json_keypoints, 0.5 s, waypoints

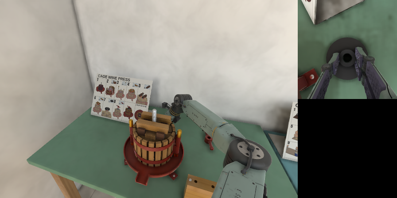R 913 135 34, 22 37 -90, 86 -51 0, 33. Base. Camera 242 27 616, 82 26 -51, 30 -95 0
{"arm": {"points": [886.5, 90.2, 142.5, 890.3, 148.4, 34.3, 936.0, 121.4, 34.4]}, "base": [0.0, 0.0, 0.000]}

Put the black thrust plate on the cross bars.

{"arm": {"points": [886.6, 90.2, 171.9, 904.8, 139.9, 63.8, 922.0, 129.7, 63.8]}}
